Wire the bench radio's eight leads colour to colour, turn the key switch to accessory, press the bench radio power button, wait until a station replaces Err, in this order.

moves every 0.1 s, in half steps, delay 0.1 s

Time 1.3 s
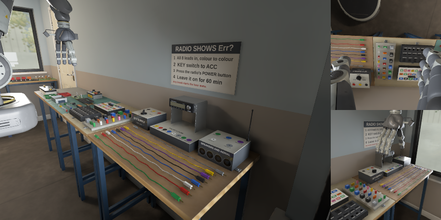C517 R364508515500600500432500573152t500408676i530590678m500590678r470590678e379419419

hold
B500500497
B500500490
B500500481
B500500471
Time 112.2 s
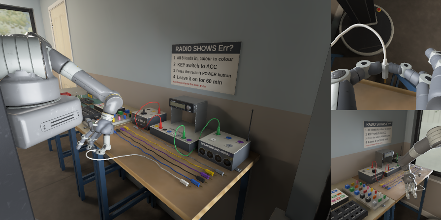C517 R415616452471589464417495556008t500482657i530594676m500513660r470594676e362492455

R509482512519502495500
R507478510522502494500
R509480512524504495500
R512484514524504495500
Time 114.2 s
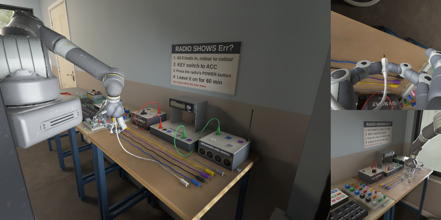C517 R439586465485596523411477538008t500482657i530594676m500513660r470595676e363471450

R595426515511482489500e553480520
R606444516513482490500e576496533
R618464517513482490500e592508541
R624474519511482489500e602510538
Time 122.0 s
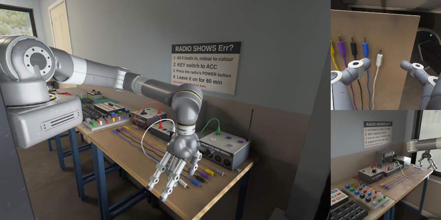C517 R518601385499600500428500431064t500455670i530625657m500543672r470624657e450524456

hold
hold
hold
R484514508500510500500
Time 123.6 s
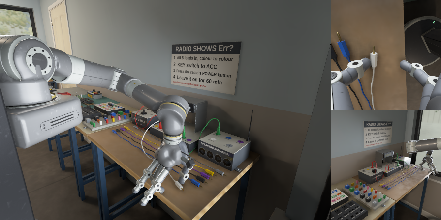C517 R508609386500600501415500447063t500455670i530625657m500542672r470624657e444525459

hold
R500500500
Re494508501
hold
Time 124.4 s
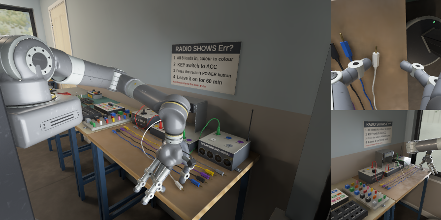C517 R509609386500600500414500448057t500458668i530625657m500538667r470624657e443525458

R505500504500506500500t500503494m500496493
R505504504t500501496m500496495
R505508504500502500500t500501497m500495497
R506508502t500501497m500496499
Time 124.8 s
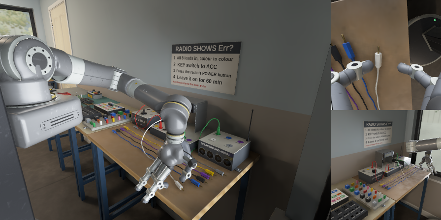C517 R510610387500600500413500451048t500462660i530625657m500534660r470624657e444525458

R506508502t500502498m500495500
R505508504t500503499m500495500
R505508504t500504500m500495500
R505508504m500495500
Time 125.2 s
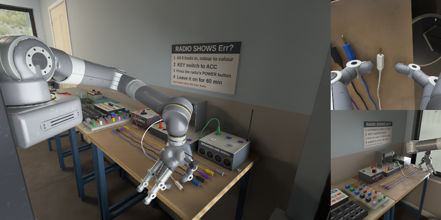C517 R511612388500600500413500451040t500464657i530625657m500528660r470624657e444526458

R506506502t500504501m500495500
R506504502t500506500m500495500
R505502504m500495500
R503504502t500505500m500495500
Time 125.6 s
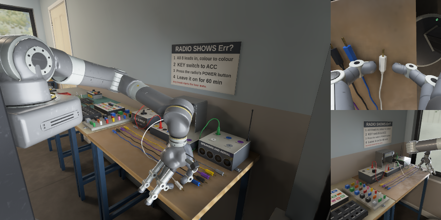C517 R513613388500600500413500451029t500470658i530625657m500522660r470624657e445526458

R503504502t500504500m500495500
R504502501t500504500m500495500
R506502502t500504500m500496500
Rt500504500m500496500
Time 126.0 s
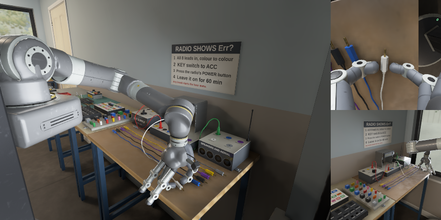C517 R514613389500600500413500451018t500475657i530625657m500516659r470624657e445526458

R503502502t500504501m500496501
Rt500504501m500496501
Rt500505500m500496500
Rt500505500m500495500
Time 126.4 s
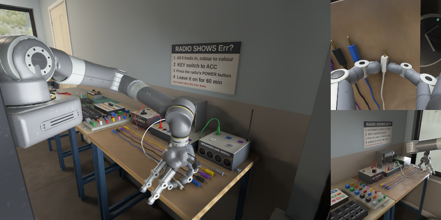C517 R514613389500600500413500451010t500479658i530625657m500513660r470624657e445526458

Rt500501499m500498499
Rt500502498i500496503m500495497r500497503
R497500498i500493506r500494505
R494496495t500504499i500493506m500494498r500493506
R484492488500498500500i500492506m500495498r500494505
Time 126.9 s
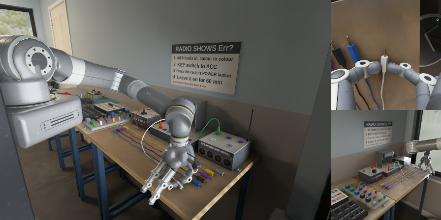C517 R513613389500600500413500451007t500480657i530619662m500510659r470619662e445526458

R470488480i500493505r500494504
R445488476500496500500t500504499i500494504m500496499r500496503e476506509
R429488478500494500500t500504498i500493505m500495498r500496503e463508512
R430492479500494500500t500505498i500492505m500493497r500493505
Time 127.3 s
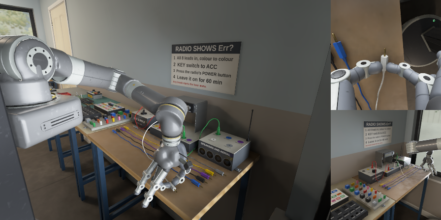C517 R502610384500600500414501448005t500481658i530611667m500510660r470614666e440527459

R448496483i500492505m500492496
R483502482499498502500t500505498i500493504r500494504
R512506481i500493504m500491496r500495503
R523508480i500494503r500495503
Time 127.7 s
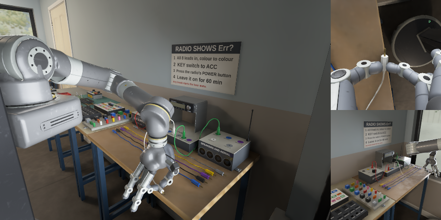C517 R497610380500600500416500447005t500482658i530603672m500510660r470607670e438527460

R523510483
R514512488i500496502r500496502
R506512495
R502508497i500497501m500492495r500497501
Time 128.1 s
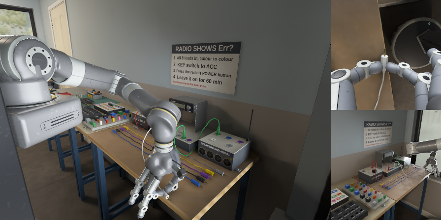C517 R501612377500600500415500447005t500482658i530597676m500510660r470601674e444529457

Rr500497501
R501506498r500497501
Rr500496502
Rt500504499m500494497r500497501
Rt500501499m500498499r500501500
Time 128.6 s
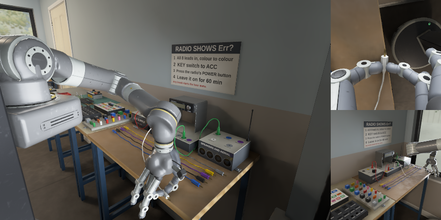C517 R501612377500600500416500446005t500482658i530595676m500510660r470596676e444529457

R500504497t500499500m500501500
R498506496501500498500t500498500m500502500
R498506496505500494500t500496500m500504500
R497508498511500486500t500495500m500504500
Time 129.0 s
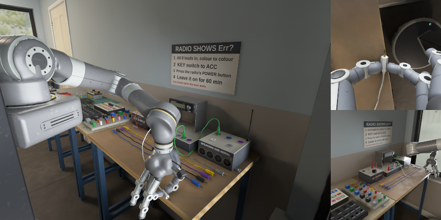C517 R501613377501600501416501446008t500480657i530595676m500511659r470599675e444529457

R496510499515500477500m500504500e504500498
R496508499519502469500
R497508500521500466500t500497501
R499508502521500469500
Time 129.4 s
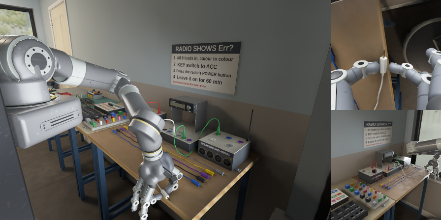C517 R500614377521597513418524448016t500476656i530595676m500516659r470599675e446528457

R500508503518500473500t500498502
R500504503509500484500t500499502
hold
Rt500500502
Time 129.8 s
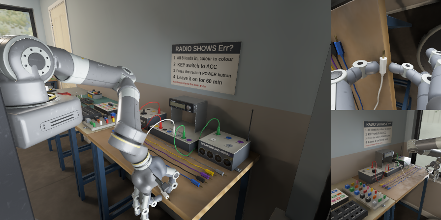C517 R501615378536591523423542452018t500475657i530595676m500516659r470599675e453525454

R500502500500500500500
hold
Rt500500501
Rt500505501i500530481m500497501r500526482
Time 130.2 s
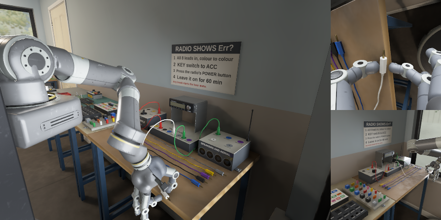C517 R501615378536590523424543452017t500475658i530595676m500516659r470599675e453525454

Rt500506500m500496501
Rt500506500m500496500
Rt500503499m500500499
Rt500503498i500501499m500495497r500501499
